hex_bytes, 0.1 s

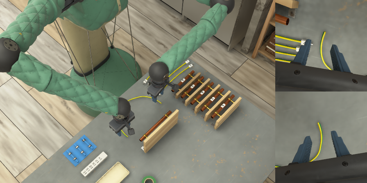R -111 1568 741, 0 100 0, -72 0 -69, 44. L 52 1568 917, 0 100 0, -61 0 -79, 44. Base. Camera 2433, -3 86 52, 100 3 0

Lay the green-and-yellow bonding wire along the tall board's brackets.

80C7F9818800800800C36802801811800800800C36800800800
